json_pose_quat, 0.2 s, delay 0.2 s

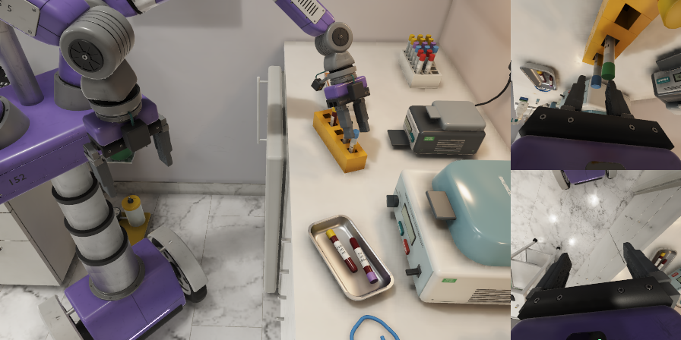R 429 28 269, 0 0 -100, 0 100 0, 94. L 508 555 114, 56 -12 -82, 21 98 0, 38. Camera 898 -142 714, -53 49 -69, 68 73 -1
{"right": {"position": [0.429, 0.028, 0.269], "rotation": [0.000, 0.000, 1.000, 0.000], "gripper": 0.094}, "left": {"position": [0.508, 0.555, 0.114], "rotation": [0.300, 0.101, 0.948, -0.033], "gripper": 0.038}}

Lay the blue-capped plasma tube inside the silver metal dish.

{"right": {"position": [0.429, 0.027, 0.270]}, "left": {"position": [0.507, 0.555, 0.104], "gripper": 0.022}}
